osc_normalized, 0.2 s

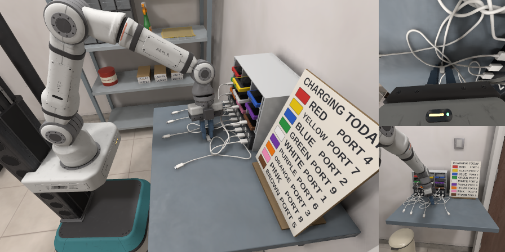R 602 -45 14, 7 -26 -96, 97 25 0, 15. Camera 559 -555 508, -3 75 -66, 100 0 -5

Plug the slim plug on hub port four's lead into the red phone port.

[0.000, 0.000, 0.000, 0.000, 0.000, 0.000, 1.00]
